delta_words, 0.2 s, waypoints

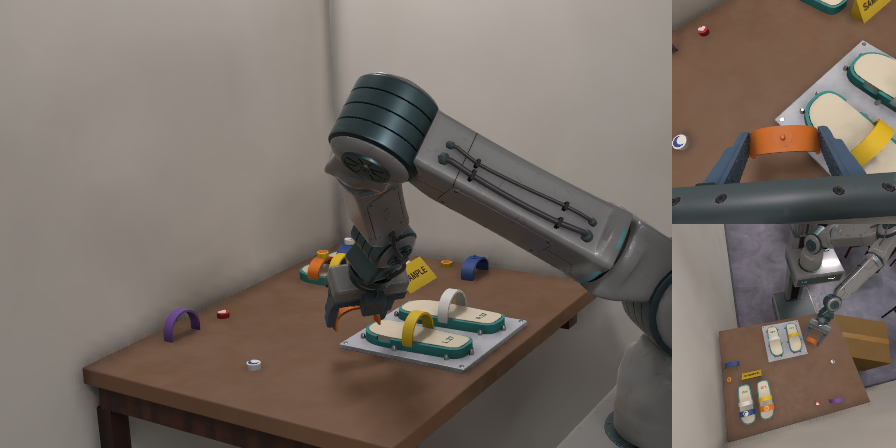R 3 592 1584, -19 74 64, 96 0 28, 70. Base. Camera 665, -1 27 96, 100 5 0

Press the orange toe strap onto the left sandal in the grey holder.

R right 14 up 3 away 14 ccw 10 close 10 B500500500
